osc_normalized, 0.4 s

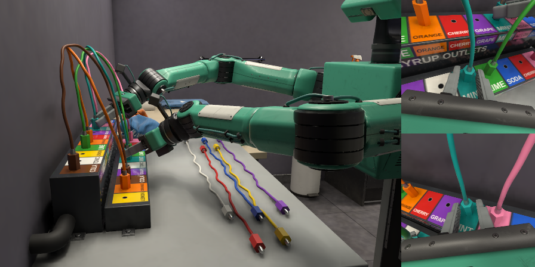R 852 -124 137, 78 41 -48, 47 -88 1, 29. L 762 -18 73, 78 -41 -47, -46 -89 0, 29. Base. Camera 727 880 335, -16 -96 -23, -99 17 0

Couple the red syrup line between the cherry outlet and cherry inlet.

[-0.219, -0.102, 0.072, 0.000, 0.000, 0.000, 0.46, -0.144, 0.079, 0.059, 0.000, 0.000, 0.000, 0.46, 0.000, 0.000, 0.000]
